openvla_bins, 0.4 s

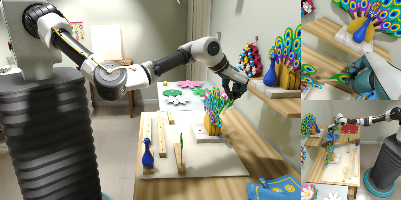R 303 -16 796, 11 83 54, 99 -9 -7, 0, tips 15 39 124, 24 50 125, 7 50 125, -10 41 57, -22 41 51. Base. Camera 1332, -4 -94 -35

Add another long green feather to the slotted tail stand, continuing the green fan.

132 150 153 147 128 126 0 128 128 128 128 128 128 128 128 128 128 129 128 128 128 128 128 128 128
